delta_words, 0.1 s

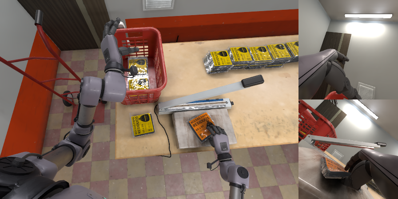R 340 788 114, -9 72 69, -9 -70 71, 21, tips 18 28 124, 22 64 125, 5 64 125, -12 64 121, -32 64 109. L -85 389 405, 42 34 84, 60 60 -54, 96, tips 15 12 123, 26 -105 124, 5 -106 125, -16 -106 122, -40 -102 103. Base. Camera 1680, 0 93 36, 100 0 0

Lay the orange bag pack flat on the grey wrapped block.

R right 1 up 2 near 3 open 9t498494499i500505500m500505500r500505500l499505500 L right 0
